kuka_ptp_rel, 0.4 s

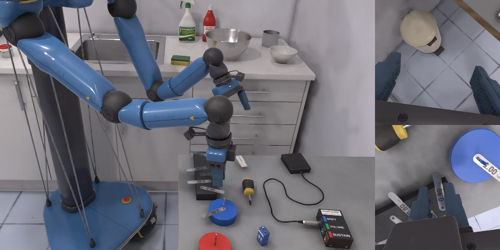R joints -8 54 55 1 -104 -8, 720 -119 924, 9 3 -100, 28 -96 0, 22. L joints 1 21 114 0 -104 155, 612 227 946, 52 1 -85, -34 -92 -22, 94. Torso joints 596. Camera 1013 -788 1545, -44 73 -52, 84 54 4

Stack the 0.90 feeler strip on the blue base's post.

R: PTP_REL {A1 -0.27, A2 3.18, A3 -11.19, A4 -0.05, A5 7.99, A6 0.13}
